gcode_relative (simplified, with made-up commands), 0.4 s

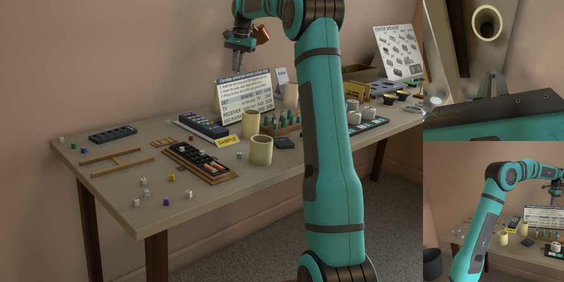R 899 -103 156, 6 6 -100, 75 66 9, 11. Camera -440 479 470, 86 -31 -39, -33 -94 3

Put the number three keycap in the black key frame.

G91 G1 X-50.5 Y87.4 Z7.8 A-0.2 B0.0 C10.6 S8.3
